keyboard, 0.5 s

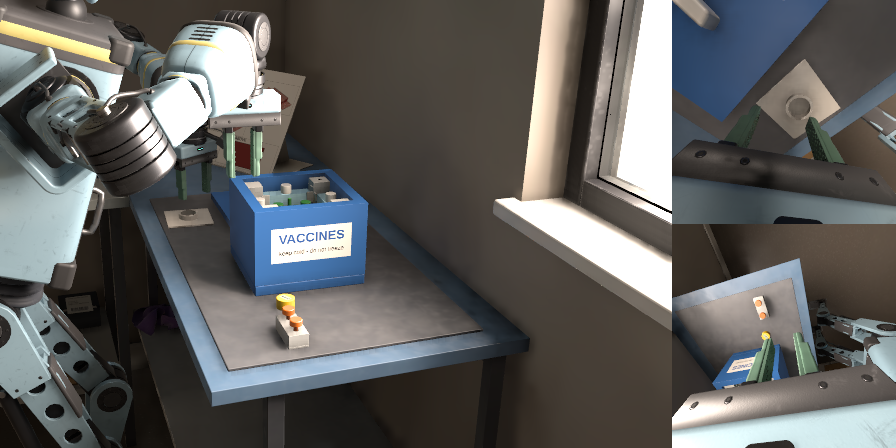R -135 396 1259, 0 100 0, -95 0 -32, 28. L -315 645 1865, 0 100 0, -62 0 -79, 64. Base. Camera 715, 1 36 93, 100 -3 0

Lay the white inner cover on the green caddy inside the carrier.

B -24 -20 -0.1
